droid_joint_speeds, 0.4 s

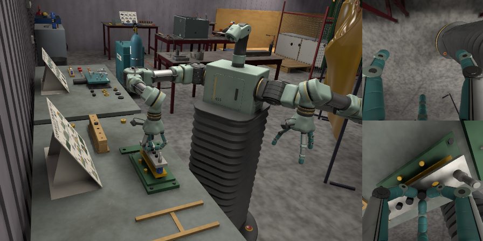R joints 91 32 -92 101 -125 107 38, 504 -134 110, 2 -1 -100, -100 5 -2, 21, tips 0 -20 132, 16 8 132, -15 8 131. L joints 123 86 -98 132 -122 135 -92, 290 403 228, 0 0 -100, 0 -100 0, 142, tips 0 82 147, 71 -41 147, -71 -41 147. Torso joints 379. Base. Camera 1349 572 753, -76 -51 -41, -58 81 7

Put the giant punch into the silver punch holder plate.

[0.23, 0.18, 0.01, 0.06, 0.14, 0.15, -0.19, 0.84, 0.000, 0.000, 0.000, 0.002, 0.002, 0.003, -0.002, 0.002, 0.002, 0.00, 0.00, 0.00, 0.00, 0.00, 0.00, 0.00, 0.00, 0.000, 0.000, 0.000, 0.000, 0.000, 0.000, 0.000, 0.000, 0.000, 0.000, 0.000, 0.000, 0.000]
